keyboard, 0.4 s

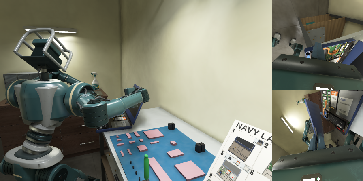R -84 263 939, -56 31 77, 13 95 -29, 5. L -309 465 1303, 41 91 -8, 91 -40 5, 0. Base. Camera 490, 0 21 98, 100 1 0

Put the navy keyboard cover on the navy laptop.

R> x5 L> a8 s19
